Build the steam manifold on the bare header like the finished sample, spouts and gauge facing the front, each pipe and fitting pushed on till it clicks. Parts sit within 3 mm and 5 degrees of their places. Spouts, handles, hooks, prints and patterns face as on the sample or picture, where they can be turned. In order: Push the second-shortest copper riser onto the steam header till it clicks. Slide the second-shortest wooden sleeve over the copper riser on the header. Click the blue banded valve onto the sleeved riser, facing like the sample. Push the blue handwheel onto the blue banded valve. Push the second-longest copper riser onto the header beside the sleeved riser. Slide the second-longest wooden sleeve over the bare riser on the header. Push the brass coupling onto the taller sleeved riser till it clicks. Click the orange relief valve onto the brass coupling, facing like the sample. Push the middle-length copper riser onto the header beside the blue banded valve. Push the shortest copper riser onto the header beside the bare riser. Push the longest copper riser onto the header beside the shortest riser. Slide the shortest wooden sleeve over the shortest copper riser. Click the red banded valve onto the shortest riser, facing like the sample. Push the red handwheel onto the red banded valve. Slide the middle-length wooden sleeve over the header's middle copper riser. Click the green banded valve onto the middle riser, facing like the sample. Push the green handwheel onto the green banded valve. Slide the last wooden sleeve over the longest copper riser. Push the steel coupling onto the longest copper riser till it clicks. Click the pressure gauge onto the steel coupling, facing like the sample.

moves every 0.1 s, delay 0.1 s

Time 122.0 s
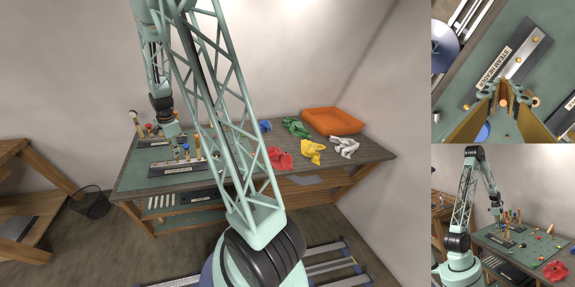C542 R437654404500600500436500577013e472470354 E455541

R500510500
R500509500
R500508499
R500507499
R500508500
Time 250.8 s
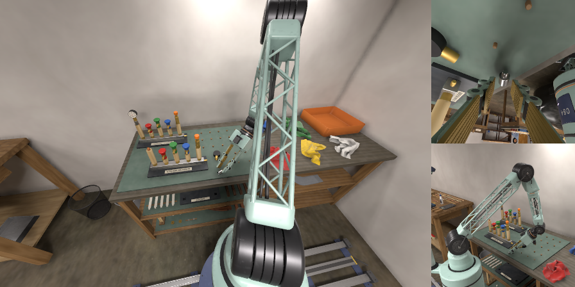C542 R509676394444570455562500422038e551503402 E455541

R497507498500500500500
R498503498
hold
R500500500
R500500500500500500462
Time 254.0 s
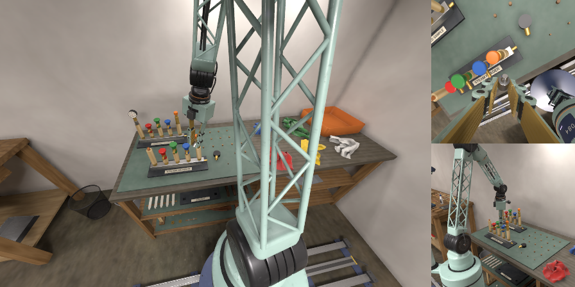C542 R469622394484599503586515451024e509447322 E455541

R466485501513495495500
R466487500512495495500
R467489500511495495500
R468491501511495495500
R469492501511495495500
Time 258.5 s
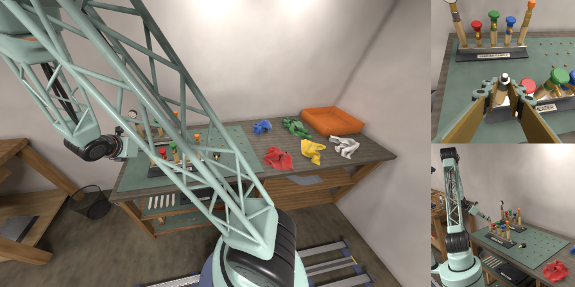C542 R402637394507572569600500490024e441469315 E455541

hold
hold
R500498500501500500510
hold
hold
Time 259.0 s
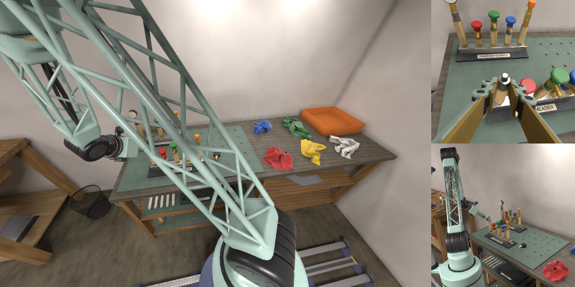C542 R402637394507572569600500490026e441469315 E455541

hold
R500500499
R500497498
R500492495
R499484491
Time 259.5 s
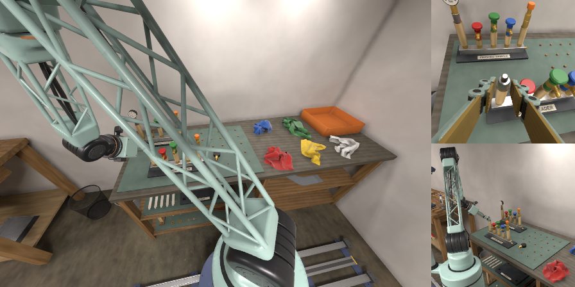C542 R402635394507571570600500490035e441468314 E455541

R499476488
R502467486499500500500
R505461487497500500500
R514458493495500500500
R522460501492500500500
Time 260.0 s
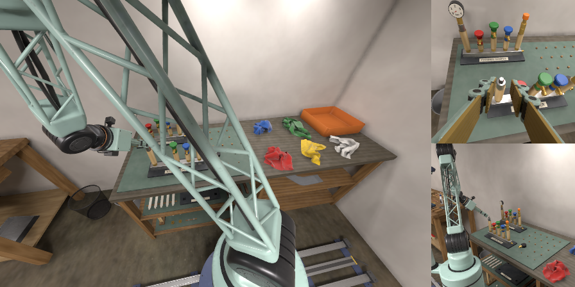C542 R403620387506573568600500491035e453459306 E455541

R530467510489500500500
R534473515487500501500
R534481519487500501500
R533487519487500500500
R532492519488500500500
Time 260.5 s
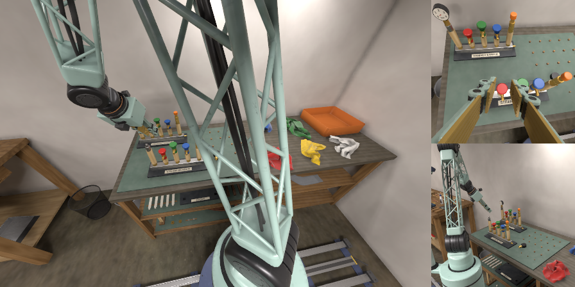C542 R419605393504586552600500492035e481448304 E455541

R532494520488500500500
R533497520488500500500
R532500521487500500500
R534504521487500500500
R535506522487499500500
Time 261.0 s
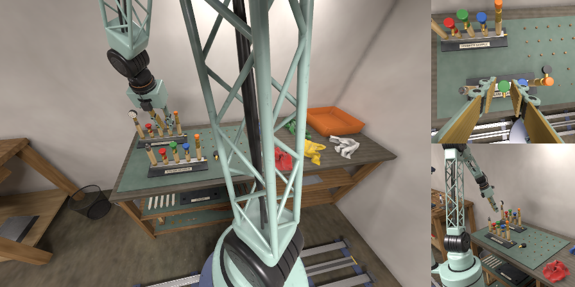C542 R436603404502595530600500493035e493446310 E455541

R537510523486499499500
R538512524485499499514
R539516525484500500500
R541519526483500500531
R541524526483499500500
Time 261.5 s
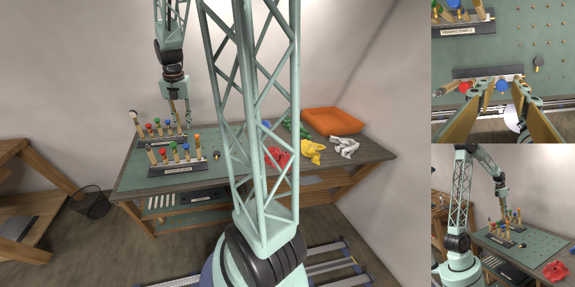C542 R456609417500600502600500494047e497451329 E455541

R539527525483499499500
R538530523483499499500
R537533523483499499500
R535535521483499499500
R531536519484499500500
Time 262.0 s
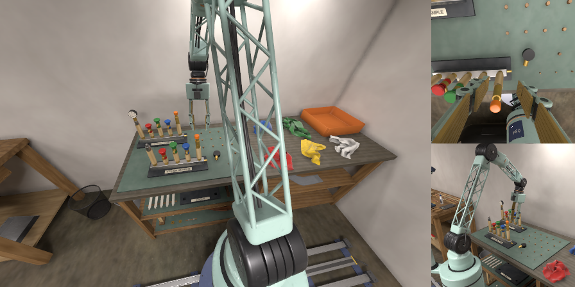C542 R477624429499595470600500496065e501467363 E455541

R528537517485499500500
R527537515485499499500
R524538512485499499500
R522541511486499500500
R521543509487499500500
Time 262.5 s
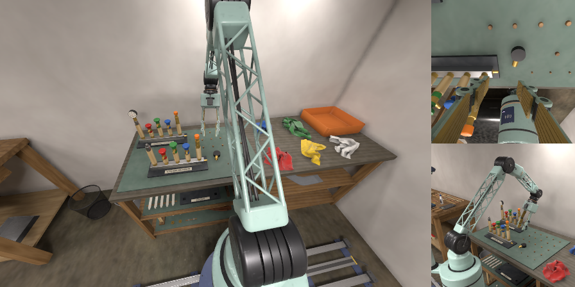C542 R491643437499582443600500498065e506493394 E455541

R518542507489499500500
R515540503492499499500
R512536500495500499500
R508532498497500499500
R505526496
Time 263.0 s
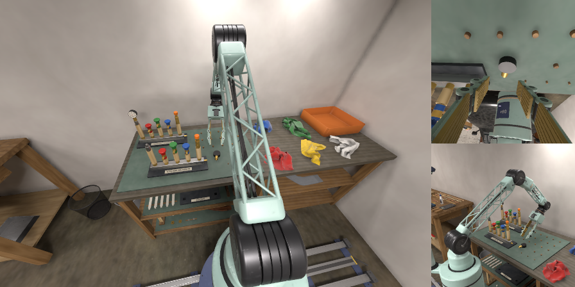C542 R499664440499571430600500498065e510519414 E455541

R503520495
R502513495501500500500
R501508498
R500503498
R499501499
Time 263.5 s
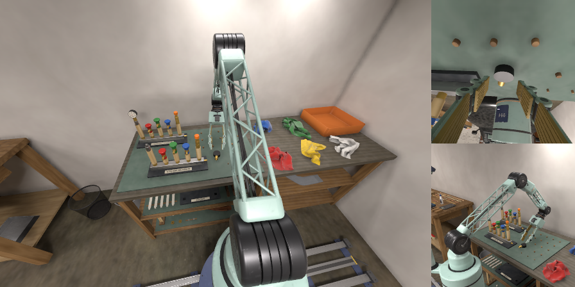C542 R501672438499571429600500498065e510526418 E455541

hold
hold
R500502499
R500505497500502500500
R501509496500504500500
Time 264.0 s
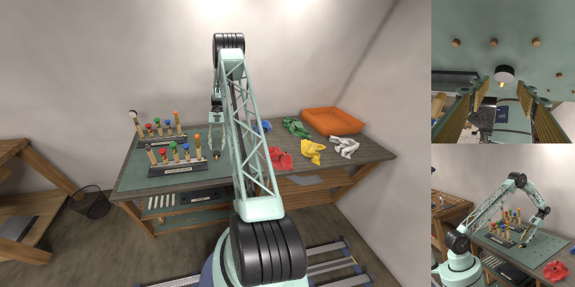C542 R500673437499571429600500498065e510525418 E455541

R501511495500505500500
R500512494500504500500
R500513493
R500511494
R499508495
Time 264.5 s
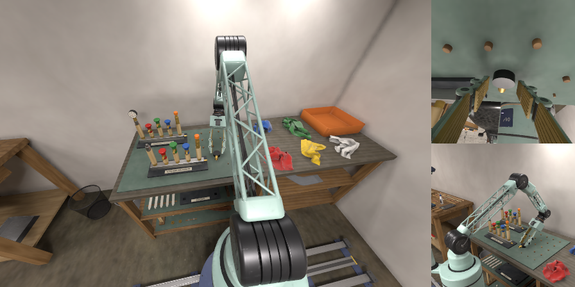C542 R501679434495571429600500492065e512527419 E455541

hold
hold
hold
R500500500500500500460
R500500500500500500460
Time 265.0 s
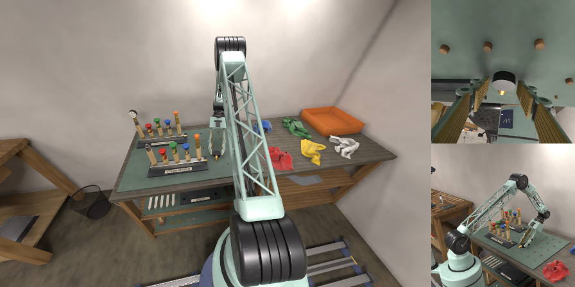C542 R500680433495571430600500492066e512528420 E455541

R500500500500500500460
R500500500500500500460
R500500500500500500490
R500500501500500500490
R500500500500500500490
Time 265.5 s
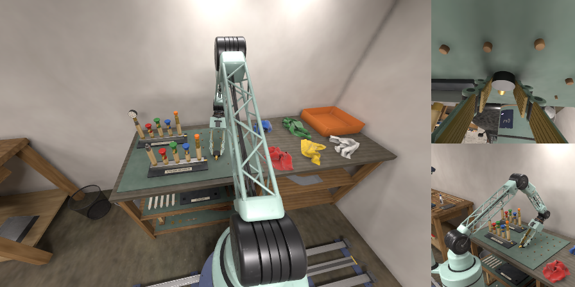C542 R500680433495571429600500492050e512528420 E455541

R500500500
hold
hold
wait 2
R500495500
R500489500
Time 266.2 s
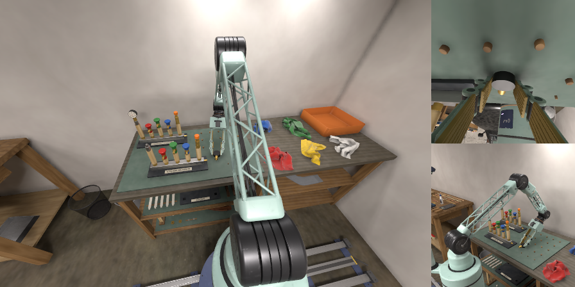C542 R500680433495571429600500492050e512528420 E455541

R497481501501499501500
R494476502502497502500
R487472504503494504500
R480472505503491507500
R476475505502488510500
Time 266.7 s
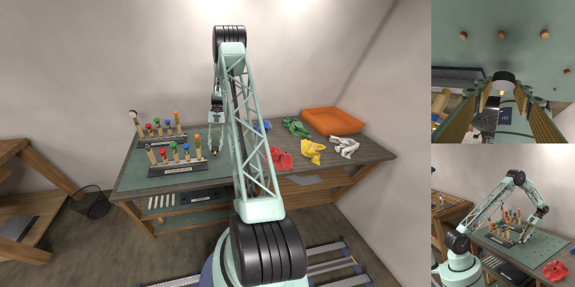C542 R496669435496573432600505499050e510520415 E455541

R476479504501486511500
R478482503501486512500
R480484503501486513500
R481486502500486513500
R482487502500486513500
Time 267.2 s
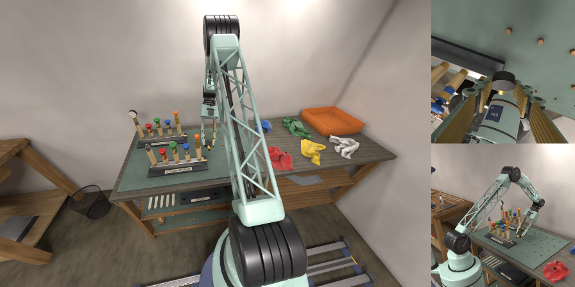C542 R485658437498575434594525525050e502513409 E455541

R481488501500486513500
R481488501501486513500
R481488500501486512500
R481487500500486512500
R480487500500486513500
